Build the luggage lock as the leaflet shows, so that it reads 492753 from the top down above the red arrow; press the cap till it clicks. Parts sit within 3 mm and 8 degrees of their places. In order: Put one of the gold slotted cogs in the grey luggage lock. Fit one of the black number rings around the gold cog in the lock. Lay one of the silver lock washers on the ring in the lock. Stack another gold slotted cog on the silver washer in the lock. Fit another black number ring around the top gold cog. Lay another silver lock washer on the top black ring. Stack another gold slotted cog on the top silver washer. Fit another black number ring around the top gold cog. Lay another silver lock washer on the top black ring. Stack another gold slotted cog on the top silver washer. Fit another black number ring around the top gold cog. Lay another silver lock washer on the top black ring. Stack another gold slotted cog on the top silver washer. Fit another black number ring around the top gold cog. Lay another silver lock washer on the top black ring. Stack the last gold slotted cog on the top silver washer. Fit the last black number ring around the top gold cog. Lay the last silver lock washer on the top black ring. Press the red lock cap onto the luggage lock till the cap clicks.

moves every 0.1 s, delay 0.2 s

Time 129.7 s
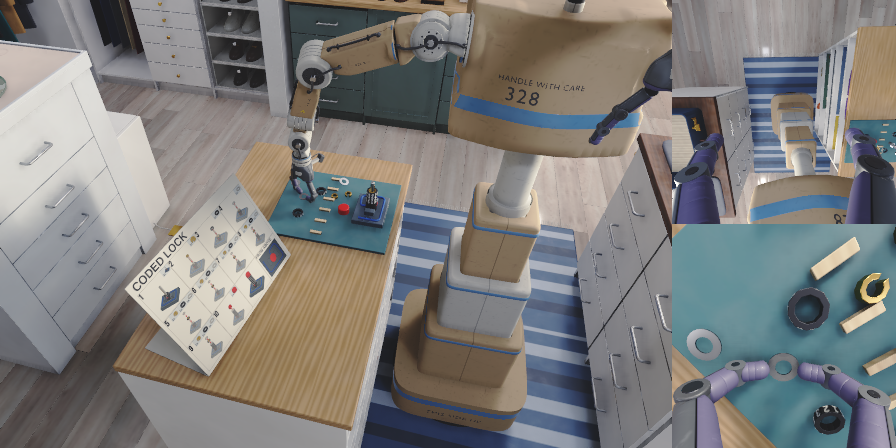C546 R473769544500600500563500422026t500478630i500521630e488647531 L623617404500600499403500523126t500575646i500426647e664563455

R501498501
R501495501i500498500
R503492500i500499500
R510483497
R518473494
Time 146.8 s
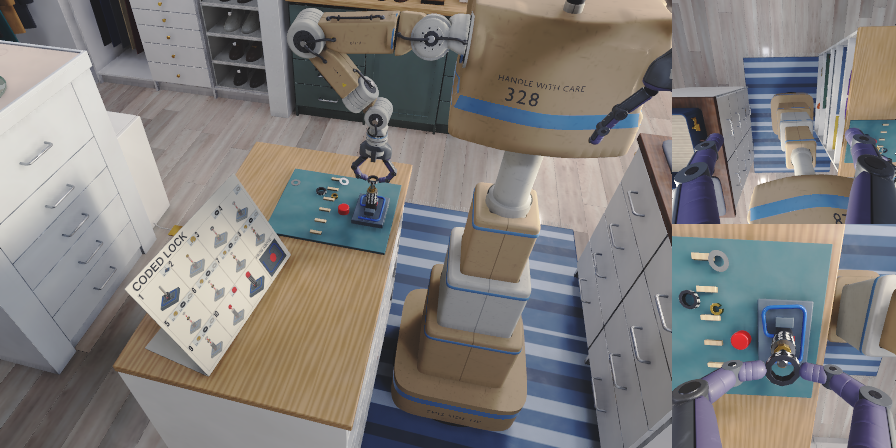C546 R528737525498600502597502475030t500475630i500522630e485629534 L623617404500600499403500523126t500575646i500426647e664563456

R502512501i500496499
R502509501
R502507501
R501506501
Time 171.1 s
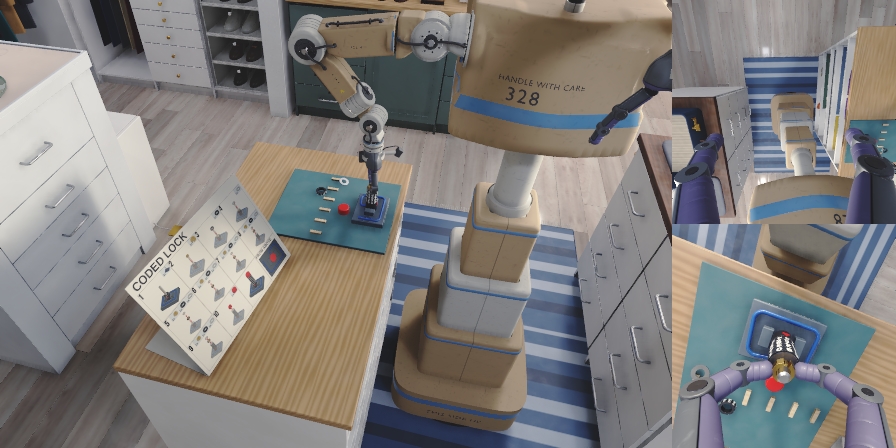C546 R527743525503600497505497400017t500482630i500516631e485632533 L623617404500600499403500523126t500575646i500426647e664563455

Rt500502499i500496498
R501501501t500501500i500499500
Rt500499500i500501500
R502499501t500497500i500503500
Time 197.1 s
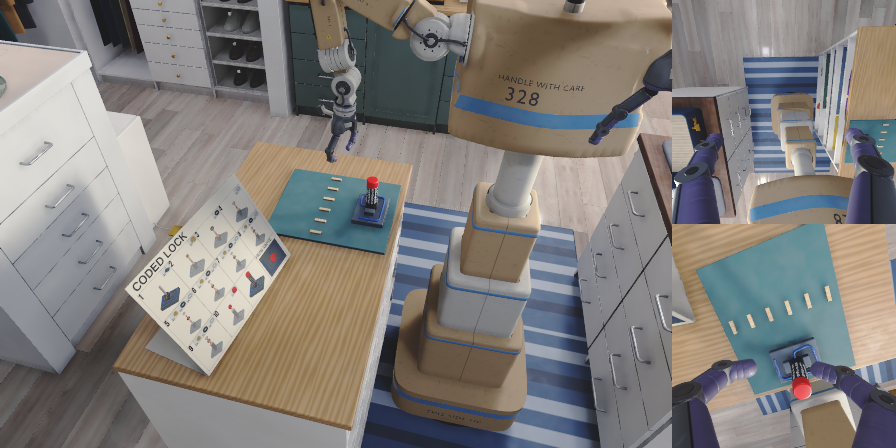C546 R503716531495600502559502580052t500465632i500534634e494593539 L623617404500600499403500523126t500575646i500426647e664563455

R501501501
hold
hold
hold
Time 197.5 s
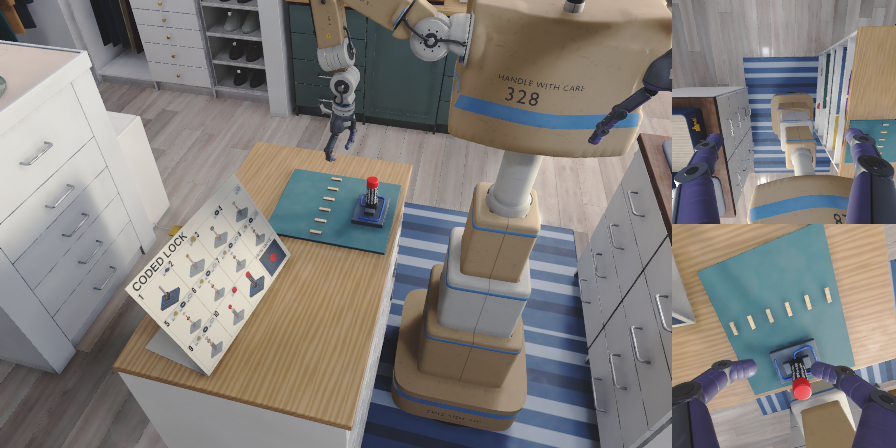C546 R503716531495600502559502580052t500465632i500534634e494593539 L623617404500600499403500523126t500575646i500426647e664563455

hold
hold
hold
hold
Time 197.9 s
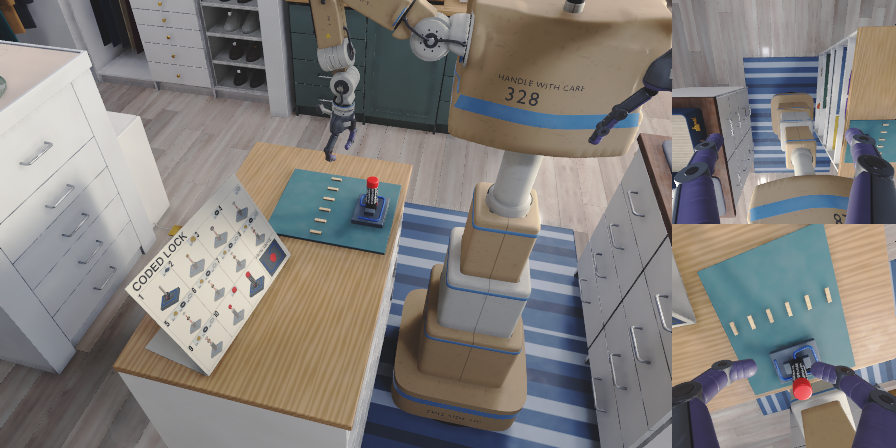C546 R503716531495600502559502581052t500465632i500534634e494593539 L623617404500600499403500523126t500575646i500426647e664563455

hold
hold
hold
hold
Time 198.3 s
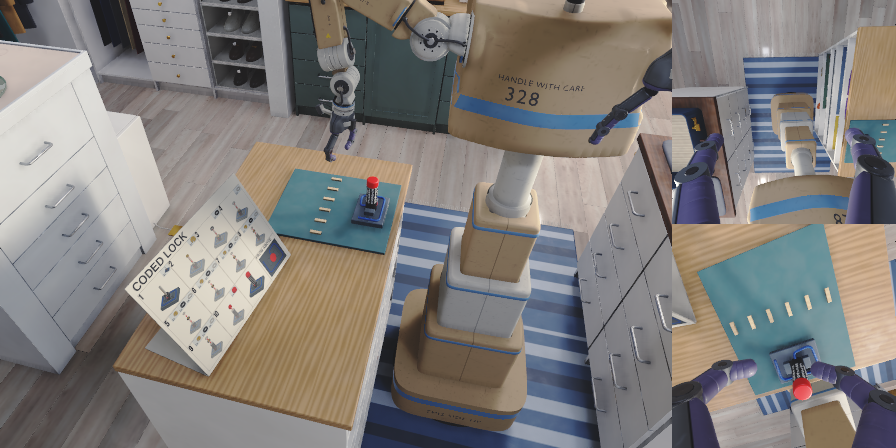C546 R503716531495600502559502581052t500465632i500534634e494593539 L623617404500600499403500523126t500575646i500426647e664563455

done
